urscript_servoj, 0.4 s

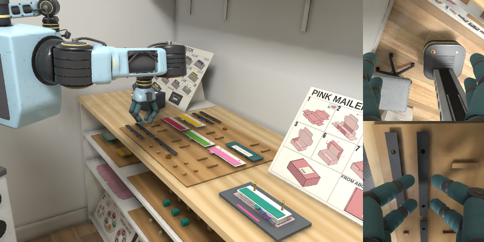R joints 88 30 -102 84 89 -77 83, 520 -123 55, 0 0 -100, 87 -49 0, 19, tips 19 -18 130, 19 17 129, -19 16 130, -19 -17 129. L joints 109 60 -93 116 -76 98 -33, 416 223 237, 0 0 -100, 0 -100 0, 112, tips 19 66 131, 19 -66 131, -19 -66 131, -19 66 131. Torso joints 673. Base. Camera -509 -827 538, 83 43 -36, 48 -88 4
servoj([1.5289, 0.5174, -1.7727, 1.4580, 1.5606, -1.3464, 1.4563]) # right
rq_move(212) # right
set_thumb([0.019, -0.018, 0.130]) # right
set_index([0.019, 0.017, 0.129]) # right
set_middle([-0.019, 0.016, 0.130]) # right
set_ring([-0.019, -0.017, 0.129]) # right
servoj([1.8952, 1.0441, -1.6244, 2.0206, -1.3249, 1.7029, -0.5818]) # left
rq_move(0) # left
set_thumb([0.019, 0.066, 0.131]) # left
set_index([0.019, -0.066, 0.131]) # left
set_middle([-0.019, -0.066, 0.131]) # left
set_ring([-0.019, 0.066, 0.131]) # left
set_torso([0.673])
set_base([0.000, 0.000, 0.0000])

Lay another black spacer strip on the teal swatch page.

servoj([1.4851, 0.5151, -1.7879, 1.4453, 1.5279, -1.3044, 1.4548]) # right
rq_move(198) # right
set_thumb([0.019, -0.020, 0.131]) # right
set_index([0.019, 0.021, 0.131]) # right
set_middle([-0.019, 0.020, 0.131]) # right
set_ring([-0.019, -0.021, 0.131]) # right
set_base([0.000, 0.000, -0.0002])
